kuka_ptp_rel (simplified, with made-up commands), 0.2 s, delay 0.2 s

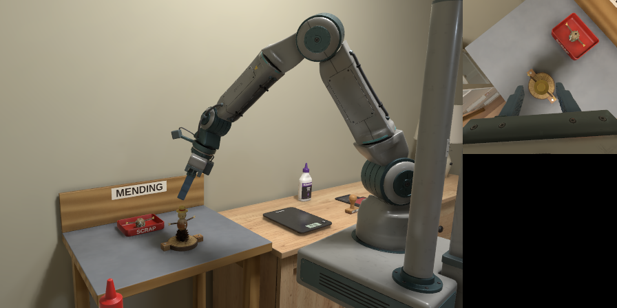R joints -58 26 -33 112 -134 -30 -56, 514 307 165, 28 31 -91, 76 -65 1, 55. Torso joints 540. Base. Camera -327 861 462, 74 -65 -18, -66 -76 1

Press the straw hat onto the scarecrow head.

PTP_REL {A1 -3.86, A2 -5.55, A3 -2.88, A4 4.69, A5 -5.04, A6 0.99, A7 3.50}
GRIP(60.6)
